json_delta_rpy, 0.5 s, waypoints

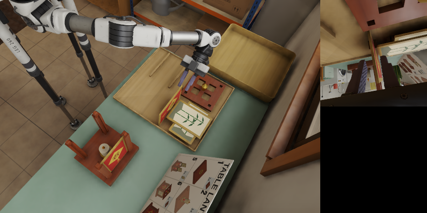R 743 332 88, 23 -73 -64, 96 30 0, 26. Base. Camera 1050 -83 875, -33 31 -89, 62 78 4

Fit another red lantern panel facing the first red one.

{"arm": {"position": {"x": 8.8, "y": -31.4, "z": -27.5}, "rotation": {"roll": 0.7, "pitch": 0.1, "yaw": 0.1}}, "base": {"forward": 0.1, "left": -0.2, "turn_left": 0.0}}
